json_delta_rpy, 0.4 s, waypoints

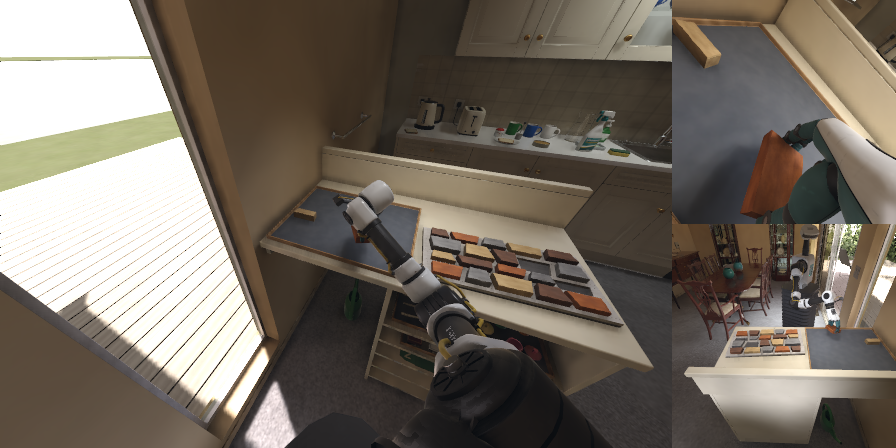R 501 -515 966, 0 1 -100, 76 -65 0, 82, tips 15 0 125, 24 98 126, 6 96 125, -10 41 56, -22 41 51. Base. Head -38 36. Camera 78 -60 1463, 62 -49 -61, -61 -79 2

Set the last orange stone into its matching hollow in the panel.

{"arm": {"position": {"x": 0.8, "y": -28.5, "z": 0.1}, "rotation": {"roll": -0.5, "pitch": 0.4, "yaw": -33.2}, "grip": 0.71, "thumb": {"thumb_x": 2.9, "thumb_y": 46.2, "thumb_z": -5.2}, "index": {"index_x": -2.4, "index_y": -25.2, "index_z": 1.1}, "middle": {"middle_x": -0.4, "middle_y": -22.6, "middle_z": -2.0}, "ring": {"ring_x": 0.1, "ring_y": 1.5, "ring_z": -0.6}, "little": {"little_x": 0.2, "little_y": 0.6, "little_z": -0.7}}, "head": {"pan": 0.1, "tilt": 0.0}}
